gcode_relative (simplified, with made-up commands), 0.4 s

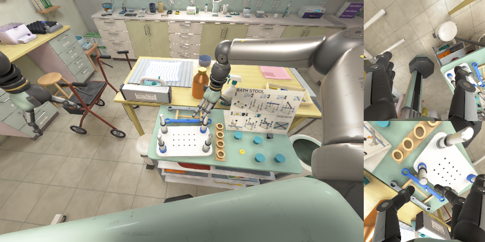R 564 -233 239, -3 5 -100, -60 80 6, 41, tips 0 -30 145, 23 101 131, 0 29 147, -23 102 129. L 517 429 365, -1 0 -100, 65 -76 -1, 126, tips 0 76 145, 23 -74 147, 0 -74 147, -23 -74 147. Base. Camera 129 -11 764, 59 -10 -80, -16 -99 0

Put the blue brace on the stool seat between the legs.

T1 G91 G1 X-0.6 Y-0.6 Z0.2 A0.0 B0.0 C0.0 S41.8
T2 G91 G1 X-0.7 Y-0.5 Z0.5
M100 (base) 2.9 0.4 0.6
